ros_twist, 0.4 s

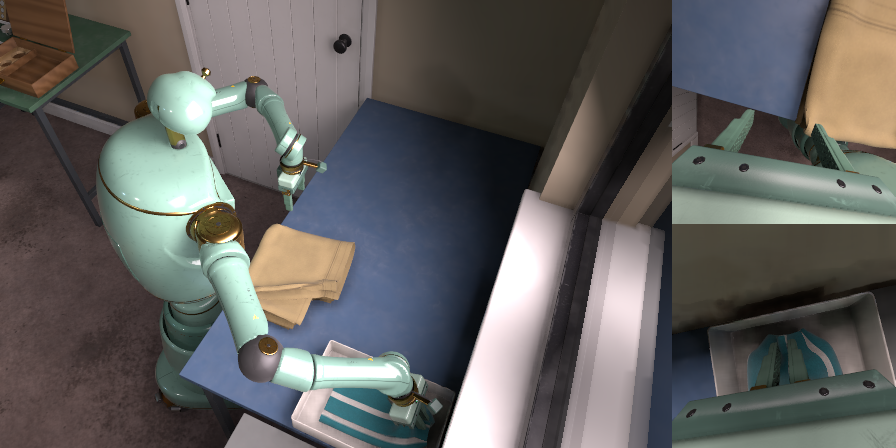R 333 -743 67, 27 -36 -89, -81 -59 0, 12. L 367 -19 150, 0 -1 -100, -76 -65 0, 81. Base. Camera -61 -1022 1338, 31 55 -77, 87 -49 0

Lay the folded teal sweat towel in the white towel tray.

right_twist: {linear: {x: 0.000, y: 0.000, z: 0.000}, angular: {x: 0.00, y: 0.00, z: 0.00}}
right_gripper: {position: 0.014}
left_twist: {linear: {x: 0.000, y: 0.000, z: 0.000}, angular: {x: 0.00, y: 0.00, z: 0.00}}
left_gripper: {position: 0.081}
cmd_vel: {linear: {x: 0.000, y: 0.000}, angular: {z: 0.000}}
